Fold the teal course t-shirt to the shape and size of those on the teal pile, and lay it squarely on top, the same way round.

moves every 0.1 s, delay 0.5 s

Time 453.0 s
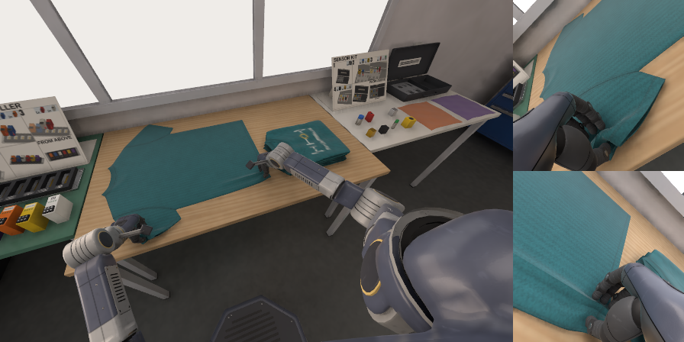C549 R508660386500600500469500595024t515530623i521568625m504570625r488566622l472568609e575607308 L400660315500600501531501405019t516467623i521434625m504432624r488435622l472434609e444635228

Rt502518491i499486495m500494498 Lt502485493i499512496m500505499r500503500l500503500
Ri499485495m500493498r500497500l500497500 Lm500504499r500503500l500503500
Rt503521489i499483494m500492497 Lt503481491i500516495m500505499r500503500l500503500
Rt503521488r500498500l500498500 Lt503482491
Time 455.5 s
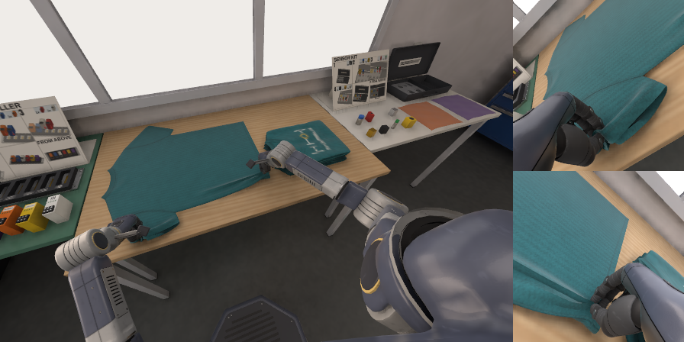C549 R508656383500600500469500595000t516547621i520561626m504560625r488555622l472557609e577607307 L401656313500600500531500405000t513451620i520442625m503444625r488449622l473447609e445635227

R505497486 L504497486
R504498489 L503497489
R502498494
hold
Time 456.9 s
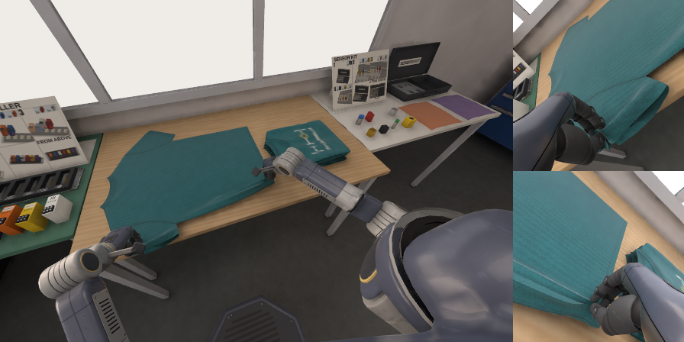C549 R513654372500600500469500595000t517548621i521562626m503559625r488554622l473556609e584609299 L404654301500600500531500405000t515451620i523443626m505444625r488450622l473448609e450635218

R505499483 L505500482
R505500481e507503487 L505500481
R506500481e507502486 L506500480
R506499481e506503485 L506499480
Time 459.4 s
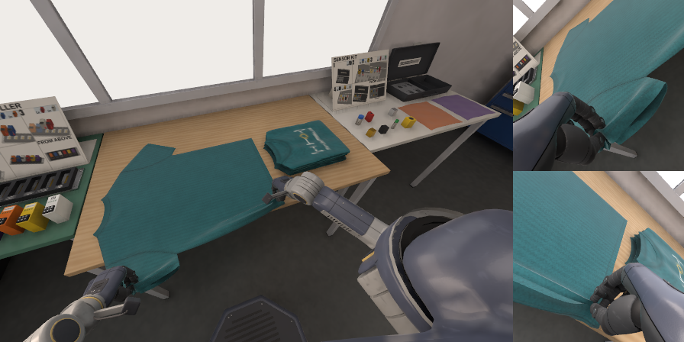C549 R521653347501600498469503595000t517548621i521562626m503559625r488554622l473556609e592615278 L413651274500600501531501405000t515451620i523443626m505444625r488450622l473448609e468625195

R500496502495500499500 L496481511501500500500
R499496503495500498500 L495481514
R498496504495500498500 L494481517501500500500
R498497504494500498500 L493481520
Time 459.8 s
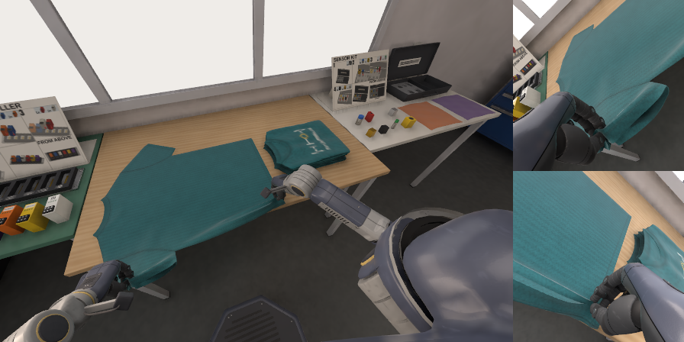C549 R520652347503600492469509595000t517548621i521562626m503559625r488554622l473556609e592613283 L412645276500600502531502405000t515451620i523443626m505444625r488450622l473448609e465627199

R498497504494500498500l500499500 L492482522501500500500
R498496505494500498500 L491482525
R498497506494500497500 L490484528
R498497507494500497500 L489486530
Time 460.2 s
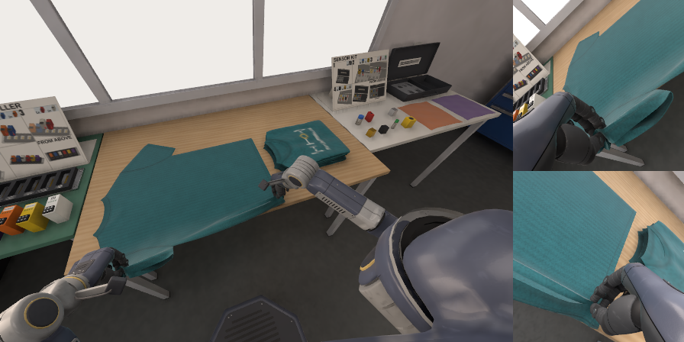C549 R520651349506598483469518593000t517548621i521562626m503559625r488553622l473556609e590611289 L410635282499600503531503405000t515451620i523443626m505444625r488450622l473448609e458632209

R497498507493500498500 L489488532
R497498507493500498500 L488490533
R497498507494500498500 L488493535
R498499507494500498500 L488495536500500500500
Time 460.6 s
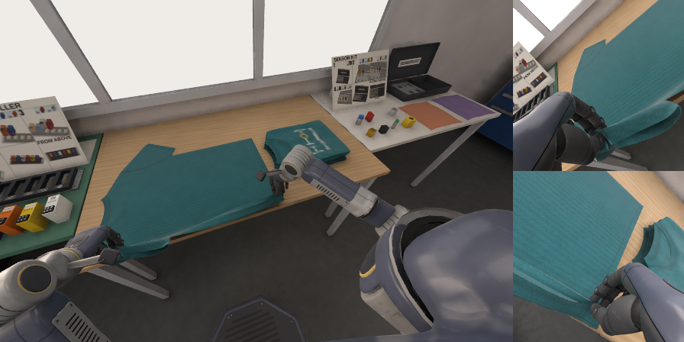C549 R519649351508596474470527591000t517548621i521562626m503559625r488553622l473555609e588609296 L406628293499600504532504405000t515451620i523443626m505444625r488450622l473448609e447635225

R498499507493500498500 L488498536499500500500
R497500508493500497500m501490496 L487501536
R497501508494500497500 L487504535499500500500
R497501507494500498500 L488506534499500500500
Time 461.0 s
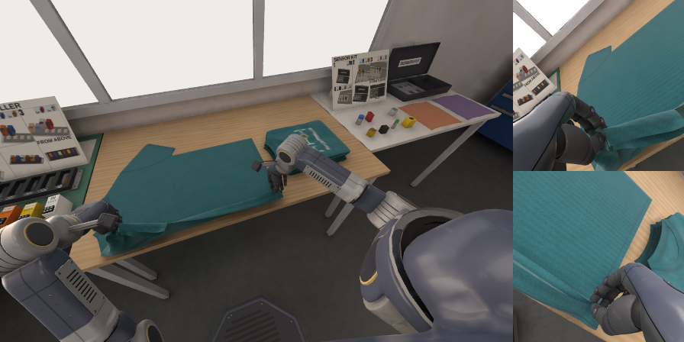C549 R518649354512593464471538588000t517548621i521562626m503558625r488553622l473555609e584605304 L402623308499600504532504405000t515451620i523443626m505444625r488450622l473448609e437633241

R498501506493500498500t503528484 L489508533499500500500
R498501506494500498500i498476490 L489511531499500500500
R498502506494500498500 L490513528499500500500
R498502505494500498500e487491512 L491514526499500499500
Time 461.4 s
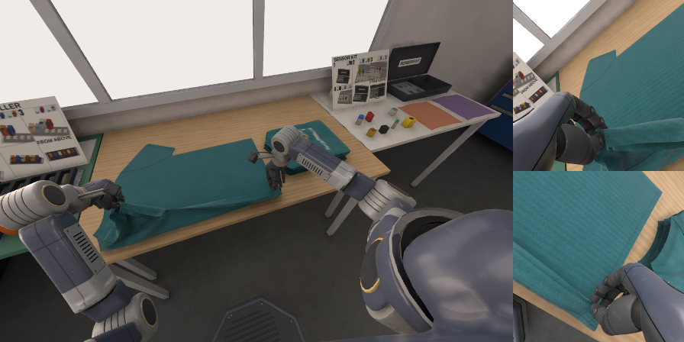C549 R517649356515588456472547584000t517547621i521562626m503558625r488553622l473555609e580602310 L397623322500600502531502405000t515451620i523443626m505444625r488450622l473448609e431628253

R498502505494500498500e488491511 L492516523498500499500
R499503504494500498500 L492517520498499500500
R499503503495500498500i503474490 L493518518498499500500
R499503502495500498500 L495518515498500499500
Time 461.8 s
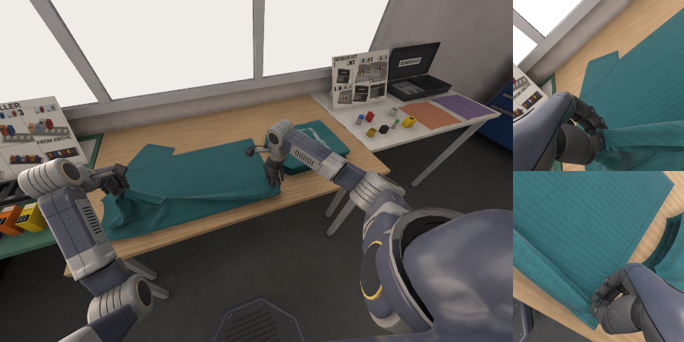C549 R516649360518582446474557578000t516549621i517562626m503557625r488553622l473555609e574599315 L391627339500600498531498405000t515451620i523443626m505444625r488450622l473448609e428624261

R499503502495500498500t503527483m501490495 L496518512
R499502502496500498500i492480491r500499500l500499500 L497517510499500500500
R499502501496500499500t502513491i494492496r500498500 L497516508498500500500
R499503500496500499500t503505497i496496498m501497499l500499500 L498516506498500499500
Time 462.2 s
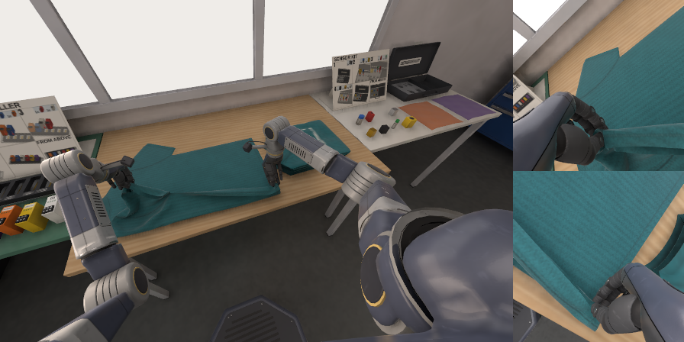C549 R516650362520577439476564573000t515549621i516563626m503557625r488553622l473555609e569595320 L388633348502600495532495405000t515451620i523443626m505444625r488450622l473448609e426619266

R500503500496500499500l500499500 L498515503498500499500
R500502500496500499500t504505497i498492496 L499514502
R500502500497500498500 L499513501499500500500
R500502499498500499500 L500511500499500500500
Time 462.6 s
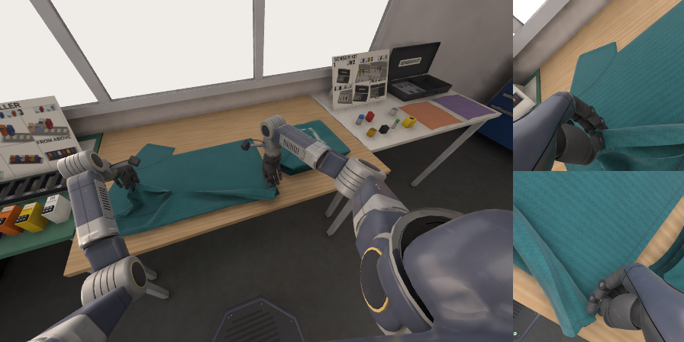C549 R515652363522571433478571567000t516568611i523543620m504550621r488553622l473554609e564594322 L386643354503600491531491406000t515451620i523443626m505444625r488450622l473448609e425617269

Rt506505498i501493496 L500506499499500500500
R500499499499500500500t504499502i502496497m501499499
Rt502492507i501501499m500501501
R500499499t499486510i500506502m500503502
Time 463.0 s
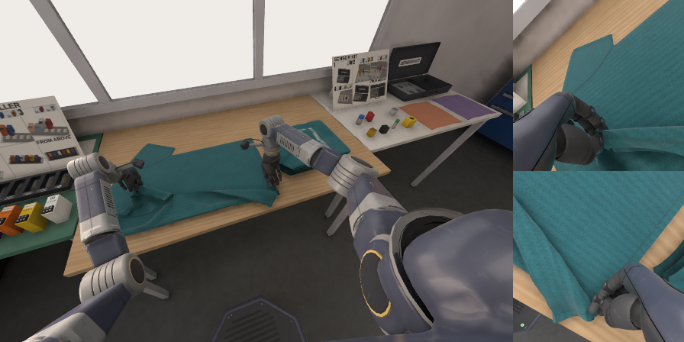C549 R515653363523566428479575562000t513568611i519545621m503551622r488551622l473553609e560593324 L385649356504599488531488406000t515451620i523443626m505444625r488450622l473448609e424616270

Rt498479512i500509503m500505503
Rt498477512i501508503m500505502
Ri501506501
R500499497503500500500t497477510i503504500m499504501
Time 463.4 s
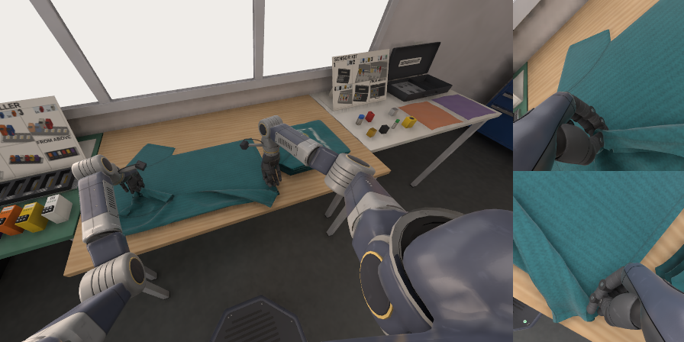C549 R515653363524564427479577561000t516568612i523544620m504550622r488551622l473553609e558592324 L385652356504599487531486406000t515451620i523443626m505444625r488450622l473448609e424615271

R500497493509500502500t497475509i502505500m499505501r500502500l500502500
R500496489513500505500t497473509i502507501m499507502r500507500l500506500
R499495487515500506500t496471507i501510501m500509501r500508499l500508500
R498495487515500505500t497480506i502507501m499507501r500507500e526510484
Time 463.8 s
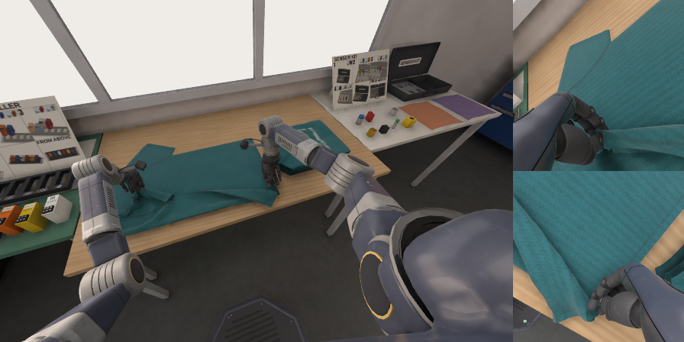C549 R515653363524564427480577561000t514567616i523550622m503553624r488551622l473553609e558592325 L385652356504599487531486406000t515451620i523443626m505444625r488450622l473448609e424615271

R498495488515500505500t498482503i501509501m500507500r500507500l500507500
R498495488515500505500t500493500i500503501m501502500r500504500l500504500
R499496487515500505500t501490500i499507502m501506501r500507500l500507500
R499496487514500505500t501496499i498501501m501501500r500502500l500502500
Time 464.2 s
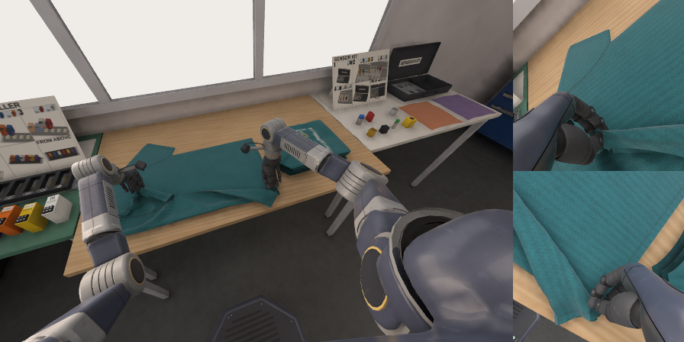C549 R515653361521575437476566571000t514555621i525553621m503555624r488555622l473557609e566595321 L385652356504599487531486406000t515451620i523443626m505444625r488450622l473448609e424615271

R499496487514500505500t502492499i499507501m500506500r500507500l500507500
R499498488514500505500t502495499i499505501
R498502489513500504500i498504501m500504500e511511478
R498504489511500504500
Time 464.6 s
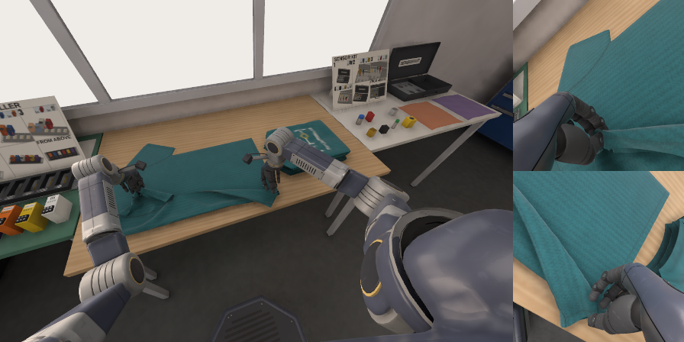C549 R513651357515589457472545585015t511533626i526563623m503563625r488562621l473564609e577601312 L385652356504599487531486406000t515451620i523443626m505444625r488450622l473448609e424615271

R499505489510500504500
R500506489510500503500t501500499i499500500
R499506489511500503500i498500501m501500500
R499506491509500503500
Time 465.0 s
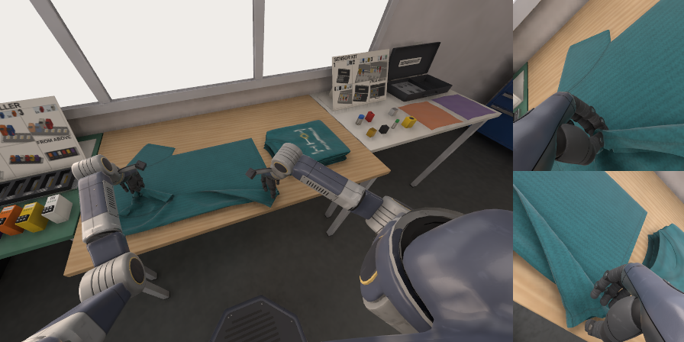C549 R513650353508596475470526592028t513525626i524568624m503568625r488569621l472571609e584607302 L385652356504599487531486406000t515451620i523443626m505444625r488450622l473448609e424615271

R499505495505500502500
R500506498
R500507499
R500507499
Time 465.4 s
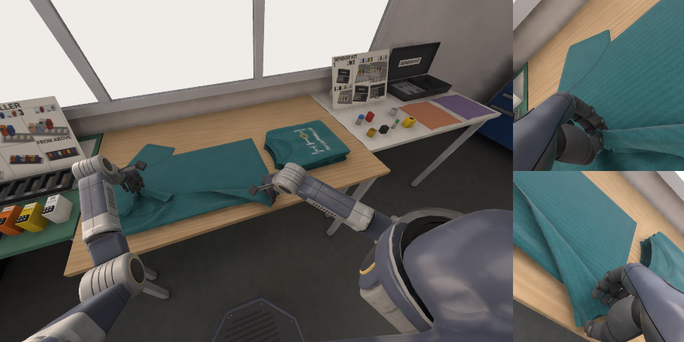C549 R512653349502600494469507595030t514524625i522569625m503570625r488570621l472572609e587613291 L385652357504599487531486406000t515451620i523443626m505444625r488450622l473448609e424615271

R500507499
R501507499
R501507499
R500505499
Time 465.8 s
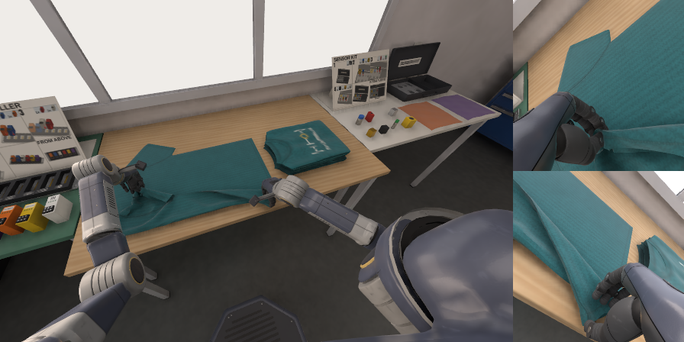C549 R511656347500600500469500595031t514524624i521569625m504570625r488570621l472572609e588616284 L385652357504599487531486406000t515451620i523443626m505444625r488450622l473448609e424615271

hold
Ri501500500m500500501
hold
hold
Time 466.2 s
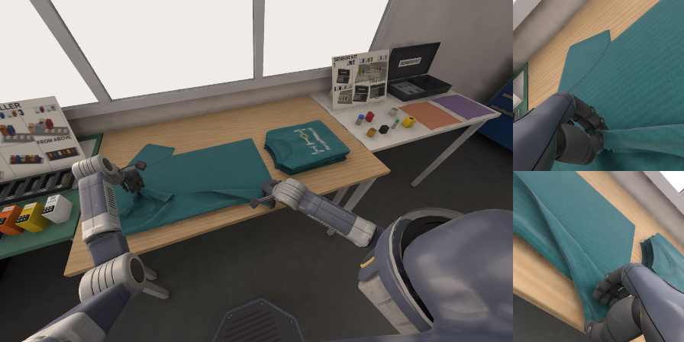C549 R511659347500600500469500595031t514524624i521569625m504570625r488570621l472572609e588617282 L385652357504599487531486406000t515451620i523443626m505444625r488450622l473448609e424615271

Rt501503500i500499500r500494500l500495500
Rt501509498i500496499m500498499l500494500
Rt502516496i499492498m500497499
Rt501514496m500496499r500497500l500497500
Rt501514495i500492498m500496499l500498500
Rt501510497i500494499m500496499r500498500l500498500
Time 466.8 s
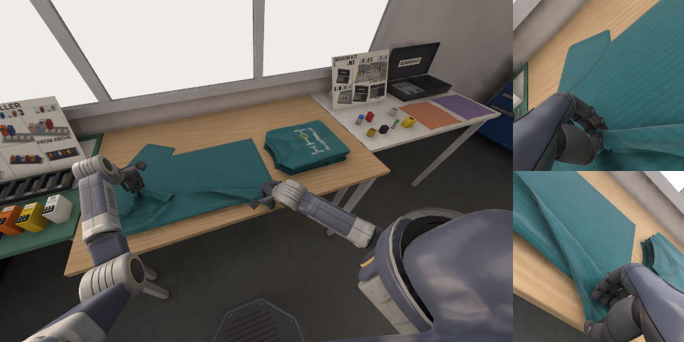C549 R511660348500600501469499595030t514524624i521569625m504569625r488570621l472572609e588617282 L385652357504599487531486406000t515451620i523443626m505444625r488450622l473448609e424615271

Rt501512496i500492498m500495499r500498500l500498500
Rr500497500l500498500
Rt501511495i500491497m500495499r500497500l500497500
Rt501509497i500492498r500497500l500497500
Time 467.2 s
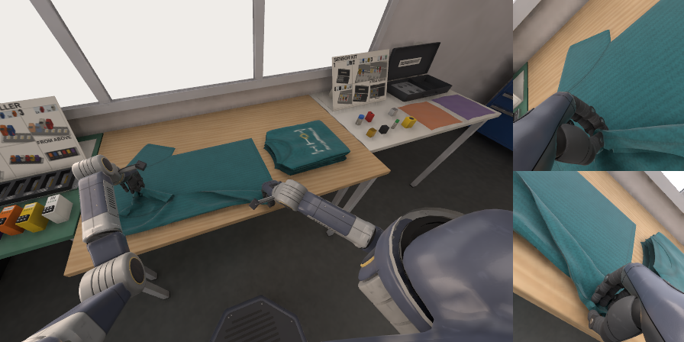C549 R511660347500600500469500595010t516539621i520562624m504565624r488564621l472566609e588617282 L385652357504599487531486406000t515451620i523443626m505444625r488450622l473448609e424615271

Rt502514494i499489497m500495499l500497500
Rm500495499r500498500
Rt502518491i499486495m500493498r500497500l500498500
Rl500498500
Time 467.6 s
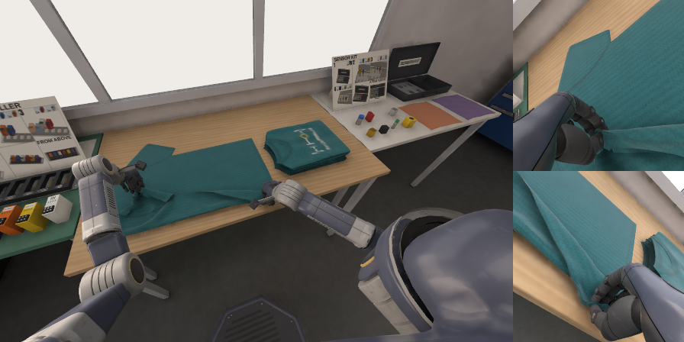C549 R511660347500600500469500595000t516545620i521559623m504562623r488561621l472563609e588617282 L385652357504599487531486406000t515451620i523443626m505444625r488450622l473448609e424615271

Rt503523488i499483493m500492497r500498500l500498500
Ri499482493r500498500l501498500
Rt503524486i500481492m501492497
Rt504524486m501492497r500498500l500498500
Rt503525486i499480492
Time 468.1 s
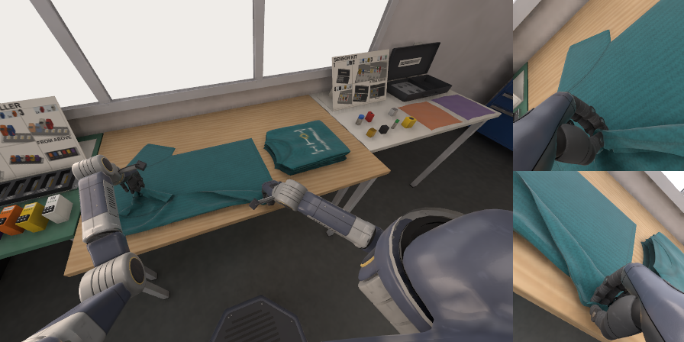C549 R511660347500600500469500595000t516545620i520559624m504559624r488558621l472560609e588617282 L385652357504599487531486406000t515451620i523443626m505444625r488450622l473448609e424615271

R500501499
Ri496480492m500493498r500499500l500499500
Rt504523487i499478491l500498500
Rr500499500
R501501499t503524486m501493496r500499500
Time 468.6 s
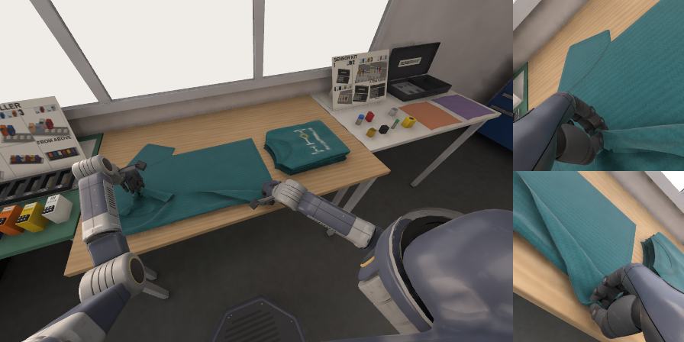C549 R511660347500600500469500595000t518547620i524558625m504556623r488554621l473557609e588617282 L385652357504599487531486406000t515451620i523443626m505444625r488450622l473448609e424615271

R500499499i496478490r500498500l501499500
R500495500t502524486
R501491501m500494497
R502488501i498477490
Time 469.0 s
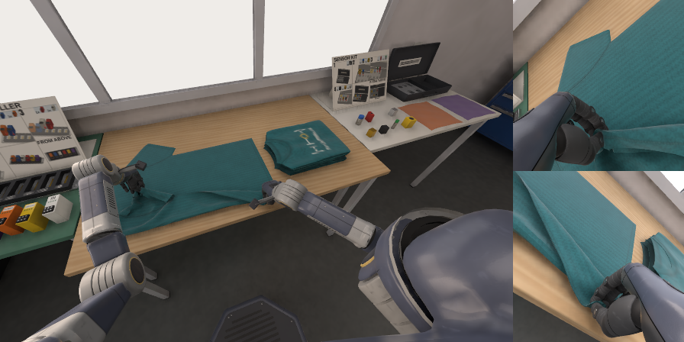C549 R511660348500600500469500595000t516549620i521559625m504554624r488553621l472555609e588617282 L385652357504599487531486406000t515451620i523443626m505444625r488450622l473448609e424615271

R502487501
R502488501m501493497e503494509
R501489501i498476490l500499500e502494508
R501491501
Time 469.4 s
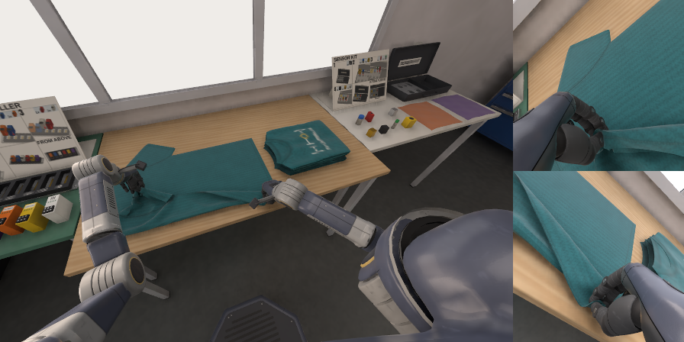C549 R511660348500600500469500595000t517549620i522559626m504553623r488551621l472554609e588617283 L385652357504599487531486406000t515451620i523443626m505444625r488450622l473448609e424615271

hold
R500498499t504524486
R500499499
Rr500499500
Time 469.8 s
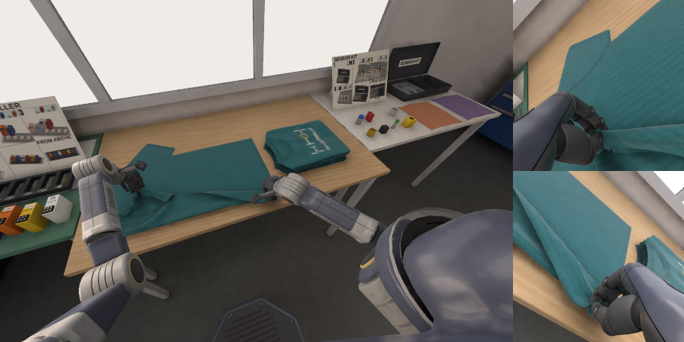C549 R512654349500600500469500595000t516550620i522559626m504553623r488551621l473553609e589615285 L385652357504599487531486406000t515451620i523443626m505444625r488450622l473448609e424615271

Rt504525485i498475489m501492496
hold
R501499499l500499500 L501497497
R501498500m500492496 L503494492501500500500
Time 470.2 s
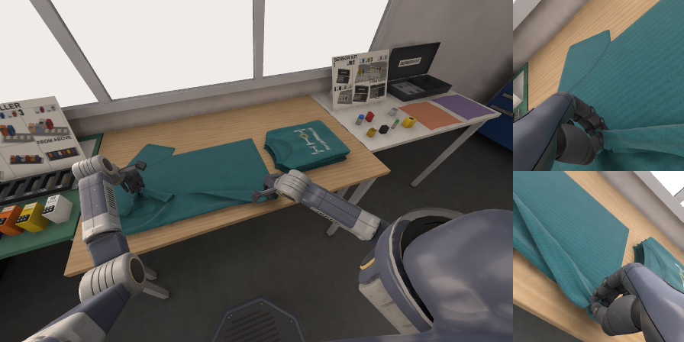C549 R512652349500600500469500595000t516549620i522559626m504553624r488551621l473553609e589614286 L385652357504599487531486406000t515451620i523443626m505444625r488450622l473448609e424615271

R501496500 L504490487502500501500
R502496500 L505488483502500501500
R502495501 L506487482503500501500
R502495501 L507486480503500501500
R502494501 L508484479503500501500
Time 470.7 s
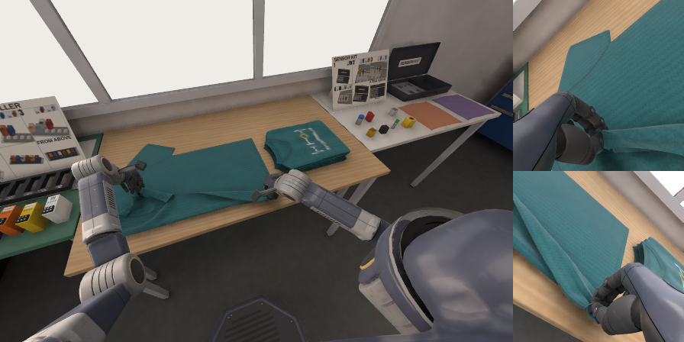C549 R513652349500600500469500595000t516550620i520559626m505553624r488550621l473552609e589614286 L386651356504599487531487406000t515451620i523443626m505444625r488450622l473448609e424616271

R503494501 L508483477503500500500
R503494502 L508482476503500500500
R502494502 L508481475503500501500
R502494501 L508481475503500501500
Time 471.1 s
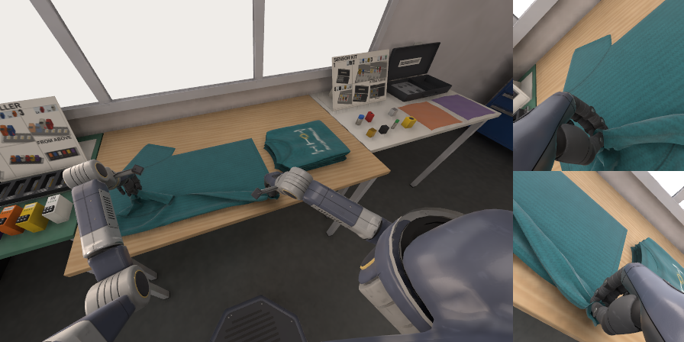C549 R513650350500600500469500595000t515550620i520559626m504553624r488550621l473552609e590613286 L388646349502600492531491405000t515451620i523443626m505444625r488450622l473448609e426620265

R503493501 L508481474503500501500
R503493502 L509482474503500501500
R503494502 L509482475504500501500
R503494502 L508482477504500501500
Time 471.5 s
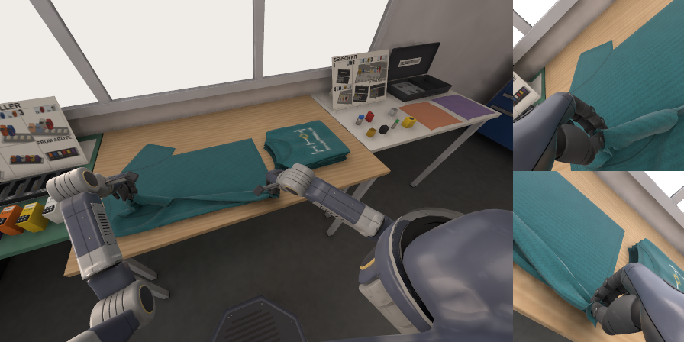C549 R514648351500600500469500595000t515550620i520559626m504553624r488550621l473552609e590612287 L391639339501600497532497405000t515451620i523443626m505444625r488450622l473448609e429625259

R502494501 L507483478503500501500
R502495501 L507485479502500501500
R502495501 L506486481502501500500
R502496501 L505488484502501500500
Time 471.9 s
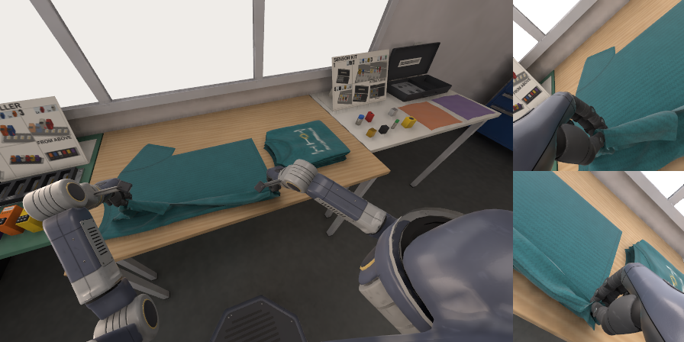C549 R515645352500600500469500595000t515550620i520559626m504553624r488550621l473552609e591611288 L395631329499600503532503405000t515451620i523443626m505444625r488450622l473448609e432629252

R501496500 L504490486502500501500
R501497500 L504492489
L502496494
hold
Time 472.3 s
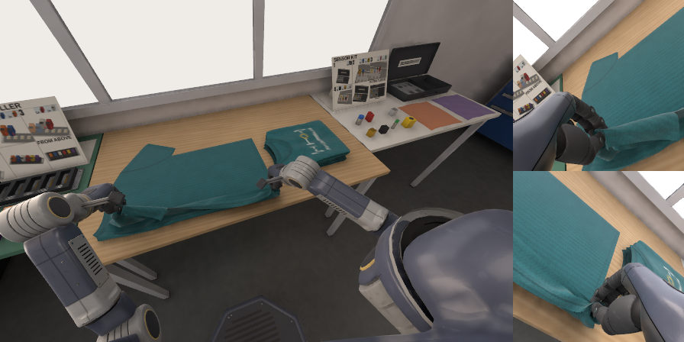C549 R516643353500600500469500595000t515550620i520559626m504553624r488550621l473552609e591610289 L398624320497600508532508405000t515451620i523443626m505444625r488450622l473448609e434631248

hold
hold
hold
hold
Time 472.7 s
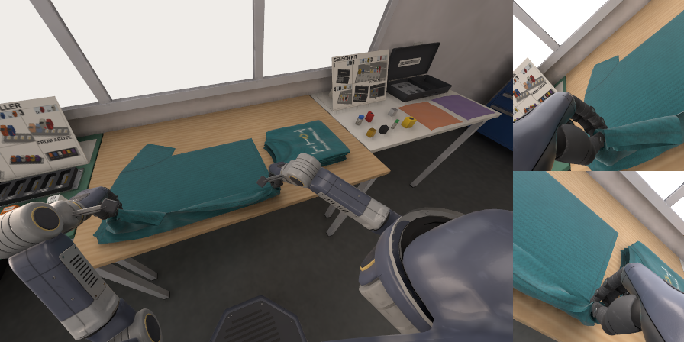C549 R517642354500600500469500595000t515550620i520559626m504553624r488550621l473552609e591610290 L400620315496599510531511406000t515451620i523443626m505444625r488450622l473448609e435631246

hold
hold
hold
hold
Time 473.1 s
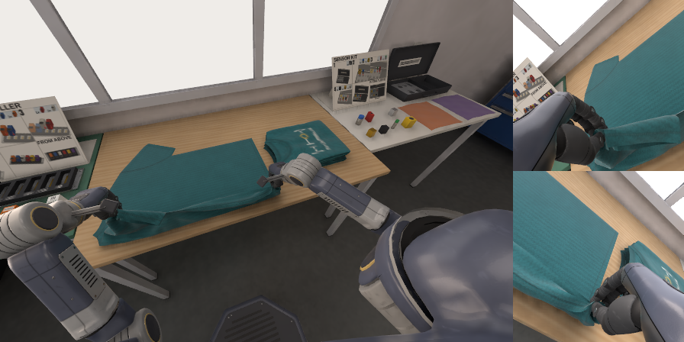C549 R517642354500600500469500595000t515550620i520559626m504553624r488550621l473552609e592610290 L400620315496599510531510406000t515451620i523443626m505444625r488450622l473448609e435631246

R500501501 L499503503
R499502503499500500500 L497507507499500499500
R499503504498500499500 L496509509
R498504505 L496510511499500500500
R498505505498500499500 L496512513498500500500
R498504505 L495512514498500499500
R499505507498500500500 L494513515498500499500
R498505507498500499500e497495510 L495515515497500499500
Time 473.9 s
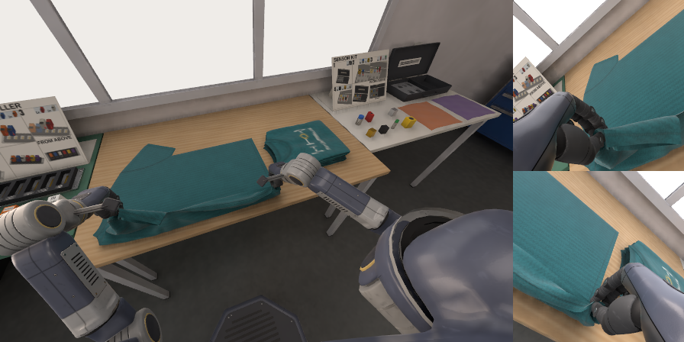C549 R517642355500600499469501595000t515550620i520559626m504553624r488550621l473552609e591610290 L399621316497600509531509405000t515451620i523443626m505444625r488450622l473448609e435631246

R498506507498500499500e497495511 L495516516497500499500
R498506508498500499500 L494516518498500499500
R498506508497500499500 L493517518498500499500
R497506508497500499500 L493516518497500500500
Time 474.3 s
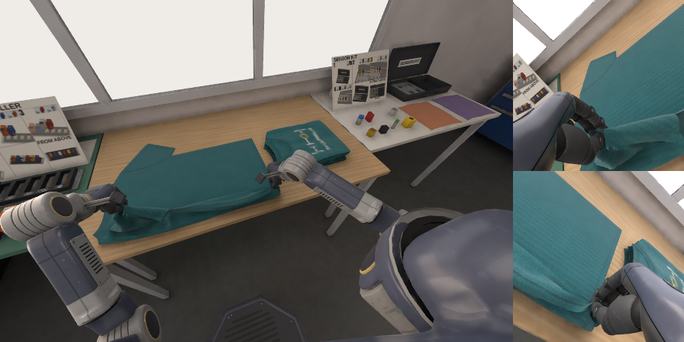C549 R516645357501600496469504595000t515550620i520559626m504553624r488550621l473552609e590609293 L397627322498600506531506405000t515451620i523443626m505444625r488450622l473448609e434631248

R498506508498500499500 L493517518497500500500
R498506508498500500500 L493517519498500499500
R498506508498500500500 L494517518498500499500
R498506508498500499500 L494516518497500499500
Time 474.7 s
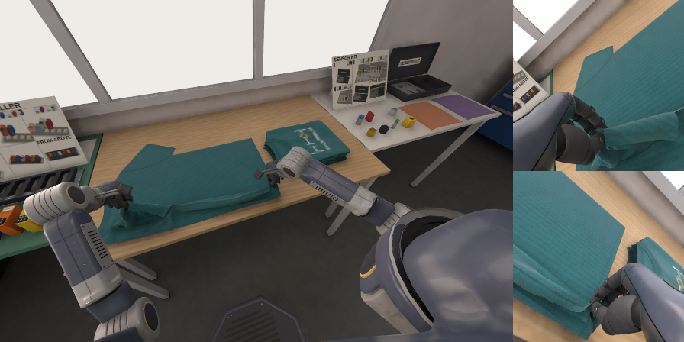C549 R515647360503600493469508595000t515550620i520559626m504553624r488550621l473552609e588607297 L395634330500600501531501405000t515451620i523443626m505444625r488450622l473448609e433629251

R498506507497500499500 L494515517497499499500
R498506507498500499500 L494515516498499500500
R498505507498500499500 L495514515498500500500
R498505506 L495513514498500499500
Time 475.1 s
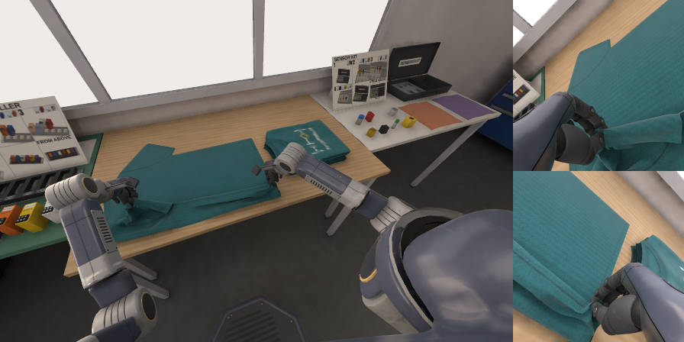C549 R514650364504599488469512594000t515550620i520559626m504553624r488550621l473552609e586606301 L392642338501600496531496405000t515451620i523443626m505444625r488450622l473448609e430627256

R498504505499500500500 L495511513499500499500
R499504505498500499500 L496510511499500500500
R499503504 L497509509499500500500
R499503503499500500500 L497508508499500500500
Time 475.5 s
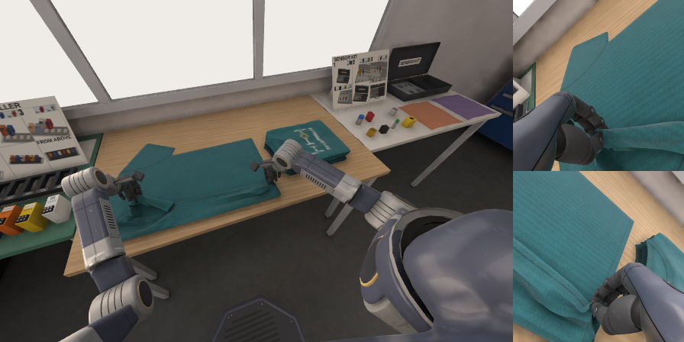C549 R514653367505599484469516594000t515550620i520560626m504553624r488550621l473552609e583605304 L390648345503600492532491406000t515451620i523443626m505444625r488450622l473448609e428623261

L498504504
L500500501500500500500
L500499499
hold
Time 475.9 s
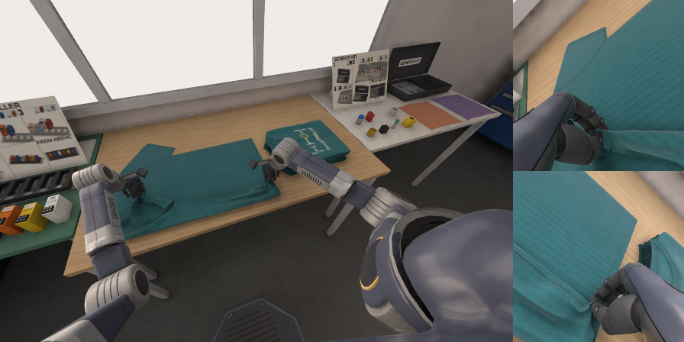C549 R513656371506598481469520593000t515550620i520560626m504553624r488550621l473552609e580604307 L387654352504599488531488406000t515451620i523443626m505444625r488450622l473448609e426620266

hold
hold
hold
hold
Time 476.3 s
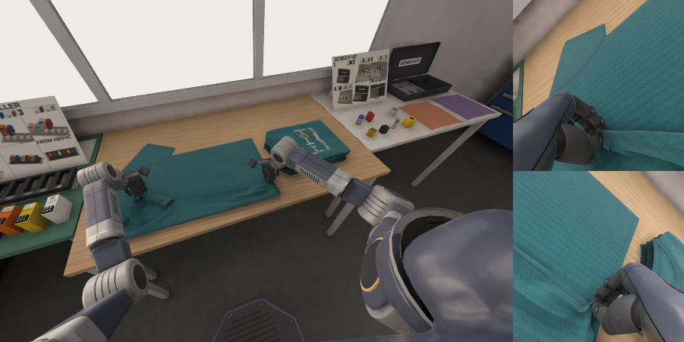C549 R513657372506598480469521593000t515550620i520560626m504553624r488550621l473552609e579604308 L387657354504599487531486406000t515451620i523443626m505444625r488450622l473448609e425618268

R500499501t504523486i500475489 L500499500t505476486i497521490m500511495
R499499503t502513493i500482493m501497498r499503501l500503500 L499499502t503487494i497514494m500507497r500497500l499497500
R499500504501500500500t500494501i501494497m500503500r499508501l498508500 L499500503501500500500t502505501i499504498m500500499r500492500l500494500
R499500503t499485504i501499499m500506501r500508500l500509500 L499500502t502514504i501498500m501497500l500493500
R499499503501500500500t499479505i500504499m500511502r501508499l500510500 L499499502501500501500t502520505i500494500m500493500r500492500l500490500
R499499503t499481504i500503499r500506500l501506500 L499498502t502517504i500495500m500495500r500495500l500494500
R499499503501500501500t500488501i500507500m500508500r500509500l500508500 L499499502501500500500t500512501i500493500m500492500r500491500l500492500
